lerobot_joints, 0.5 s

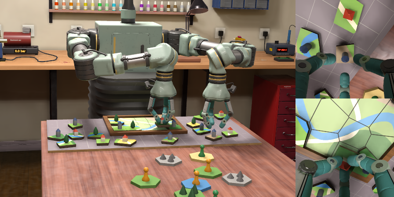R joints 83 4 -79 89 -141 125 131, 465 62 805, -1 0 -100, 1 100 0, 11, tips 0 -13 145, 12 6 145, -13 7 145. L joints 88 35 -83 82 -132 117 66, 573 226 816, 0 0 -100, 52 85 0, 35, tips 0 25 146, 22 -13 147, -22 -13 147. Torso joints 215. Base. Camera 2166 -373 1299, -95 21 -23, 21 98 3
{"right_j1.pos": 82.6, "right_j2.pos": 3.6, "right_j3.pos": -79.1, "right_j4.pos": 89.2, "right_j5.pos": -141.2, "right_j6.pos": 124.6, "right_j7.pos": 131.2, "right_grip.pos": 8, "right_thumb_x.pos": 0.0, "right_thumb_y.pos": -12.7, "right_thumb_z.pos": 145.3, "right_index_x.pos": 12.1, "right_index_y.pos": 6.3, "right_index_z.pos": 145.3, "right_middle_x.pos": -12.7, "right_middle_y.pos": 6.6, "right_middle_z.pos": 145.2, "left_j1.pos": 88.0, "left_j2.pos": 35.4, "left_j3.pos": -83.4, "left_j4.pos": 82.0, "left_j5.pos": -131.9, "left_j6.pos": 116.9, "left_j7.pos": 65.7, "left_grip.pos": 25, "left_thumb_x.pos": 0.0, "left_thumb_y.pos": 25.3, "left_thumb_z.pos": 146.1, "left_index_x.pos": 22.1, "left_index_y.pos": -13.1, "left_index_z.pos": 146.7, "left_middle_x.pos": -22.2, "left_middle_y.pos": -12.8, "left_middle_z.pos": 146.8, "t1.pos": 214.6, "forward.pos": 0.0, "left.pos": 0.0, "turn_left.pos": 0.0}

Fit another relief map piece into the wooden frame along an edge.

{"right_j1.pos": 82.5, "right_j2.pos": 3.6, "right_j3.pos": -79.7, "right_j4.pos": 89.5, "right_j5.pos": -141.5, "right_j6.pos": 125.0, "right_j7.pos": 131.7, "right_grip.pos": 0, "right_thumb_x.pos": 0.0, "right_thumb_y.pos": -5.0, "right_thumb_z.pos": 141.6, "right_index_x.pos": 1.3, "right_index_y.pos": 0.6, "right_index_z.pos": 139.0, "right_middle_x.pos": -1.9, "right_middle_y.pos": 0.9, "right_middle_z.pos": 138.9, "left_j1.pos": 86.0, "left_j2.pos": 35.1, "left_j3.pos": -83.2, "left_j4.pos": 81.7, "left_j5.pos": -132.4, "left_j6.pos": 115.2, "left_j7.pos": 66.5, "left_grip.pos": 19, "left_thumb_x.pos": 0.0, "left_thumb_y.pos": 22.5, "left_thumb_z.pos": 146.8, "left_index_x.pos": 18.1, "left_index_y.pos": -10.1, "left_index_z.pos": 146.7, "left_middle_x.pos": -18.1, "left_middle_y.pos": -10.8, "left_middle_z.pos": 146.8, "t1.pos": 214.5, "forward.pos": -0.1, "left.pos": 0.0, "turn_left.pos": 0.0}
